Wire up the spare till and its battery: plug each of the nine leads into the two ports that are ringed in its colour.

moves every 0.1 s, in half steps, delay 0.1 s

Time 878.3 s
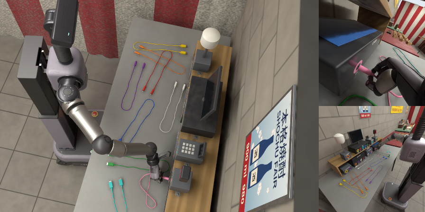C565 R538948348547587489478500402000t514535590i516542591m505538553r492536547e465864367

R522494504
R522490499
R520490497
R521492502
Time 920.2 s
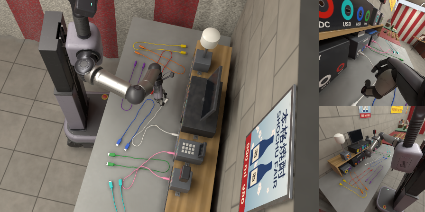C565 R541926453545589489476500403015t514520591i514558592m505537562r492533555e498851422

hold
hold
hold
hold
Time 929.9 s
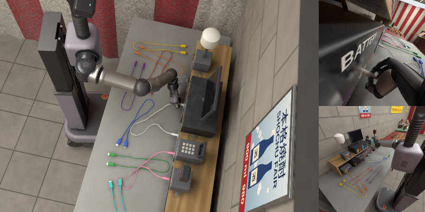C565 R565947457547587487473501404000t512531589i515549591m505538553r491536547e506869443

R496498501
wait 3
Rt506525481
Rt504519489i504481487m500499502r501499502
Rt502504498i501496497m500498506r501498505
Rt501492501i499508500m500499506r500499506
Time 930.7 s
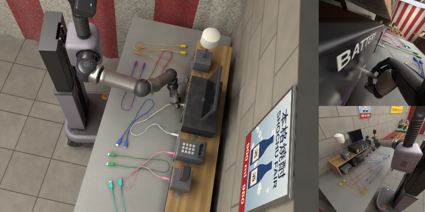C565 R564947457547587487473501404000t513530589i515548591m505538553r491536547e506868442

Rt501489501i498511500m500499507r500499507
Rt501489502i498511501m500500505
Rt500494500i499506500r500499503
Rt500499500i500501500
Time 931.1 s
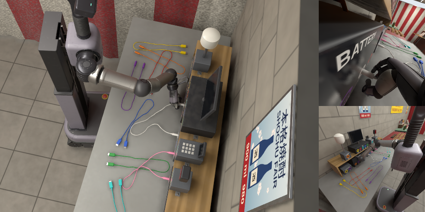C565 R564946457547587487473501404015t514520591i514559592m505536561r492534555e506868442

R497496502m500501502
R485480503r500500501
R470460507i500499500
R442436512e493460460
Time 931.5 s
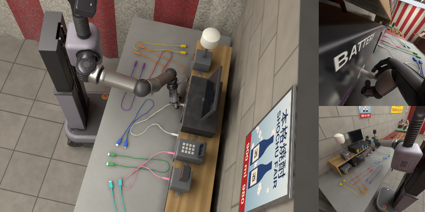C565 R563944457547587487473501404016t514520591i514559591m505537563r491534556e506866441

R417420518499502498500m500500499e489452451
R396412524499506498500r500500499e487450452
R384414535500518500500
R382430556500550500500
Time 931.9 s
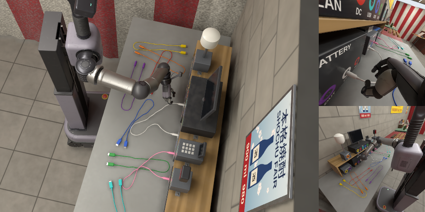C565 R551934460548587487472501404015t514520591i514559591m505537562r491534556e505861435

R387450580500588503500
R395472601500618503500
R404488612500638503500
R412504614500648503500e521476623
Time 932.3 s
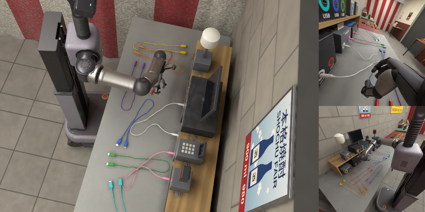C565 R534926471538587469433502426015t514520591i514559591m505537562r492534555e506861440

R420520608500650503500
R433544596498652501500e508462589
R444572583500648500500e502514543
R458582565500618500500e497538517
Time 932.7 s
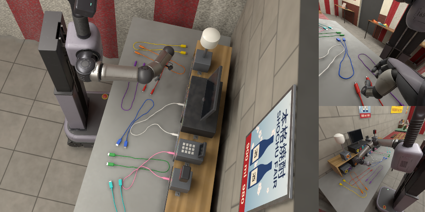C565 R520932488498587451400500504015t514520591i514559591m505537562r492534555e509860458

R469580550502580499500
R479556533500544500500
hold
R494512509
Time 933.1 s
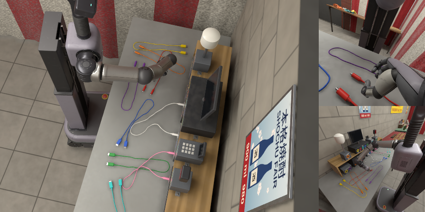C565 R516942494482587454407500537015t514520591i514559591m505537562r492534555e509866458

hold
hold
hold
R492518493490490503500
R487538485480482507500
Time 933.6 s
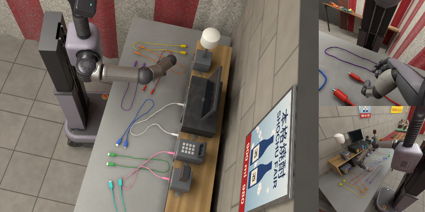C565 R516943494481587455408500539015t514520591i514559591m505537562r492534555e508867459

R482556476473476510500
R482562471471474508500
R485556469478480506500
R487544472
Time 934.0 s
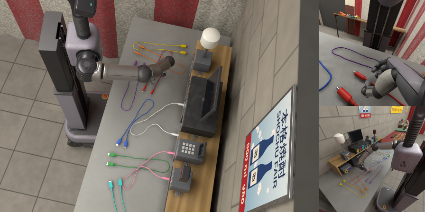C565 R513951490483579442404500528015t514520591i514559591m505537562r492534555e506875467

R493528480
R495514489
Rt500504500i500496501
Rt500505500r500500501
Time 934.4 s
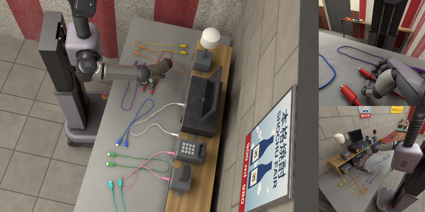C565 R512954488484577438403500524015t514520591i514559591m505537562r491533555e506877468

Ri500495500
Ri501494500
Ri501494500
Rt501502500i501495500
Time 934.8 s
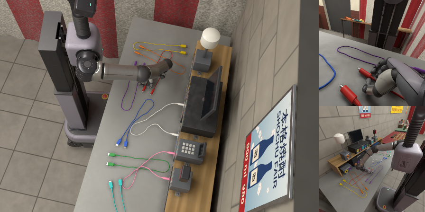C565 R512955488484578439403499524008t514525591i515553592m505537562r491533555e506877467

Rt500502500i500494500
Rt500503500i500494500
Rt500499499i500499499
Rt500504498i501495497m500500499r500501500
